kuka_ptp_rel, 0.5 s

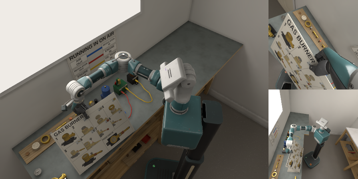R joints 94 27 -86 86 -92 95 -105, 546 -21 248, -50 15 -85, 82 -24 -53, 0, tips 15 40 124, 20 54 125, 3 49 125, -12 45 120, -26 48 109. Torso joints 763. Base. Camera 141 536 1227, 13 -63 -77, -98 -17 -3

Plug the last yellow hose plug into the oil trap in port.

PTP_REL {A1 0.03, A2 -1.54, A3 -0.86, A4 0.57, A5 -1.98, A6 -0.57, A7 -0.12}
GRIP(0.4)
SET_index({index_x -0.3, index_y -1.8, index_z -1.6})
